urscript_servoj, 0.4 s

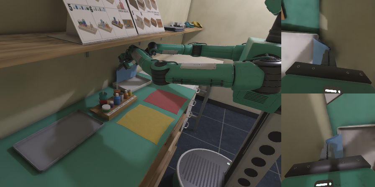R joints 79 21 -82 65 -134 65 -32, 864 -153 148, 64 -7 -77, -76 10 -64, 3. L joints 78 11 -75 52 48 -59 -51, 893 65 149, 64 -8 -77, 76 -10 64, 3. Torso joints 604. Base. Camera 231 948 546, 40 -78 -48, -86 -50 10
servoj([1.3868, 0.3730, -1.4303, 1.1425, -2.3302, 1.1389, -0.5572]) # right
rq_move(249) # right
servoj([1.3539, 0.1833, -1.3103, 0.9133, 0.8464, -1.0353, -0.8896]) # left
rq_move(249) # left
set_torso([0.604])
set_base([0.000, 0.000, 0.0000])

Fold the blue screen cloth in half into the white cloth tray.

servoj([1.3865, 0.3732, -1.4305, 1.1417, -2.3308, 1.1375, -0.5573]) # right
rq_move(255) # right
servoj([1.3533, 0.1839, -1.3105, 0.9142, 0.8454, -1.0346, -0.8885]) # left
rq_move(255) # left
set_base([0.000, 0.000, -0.0006])
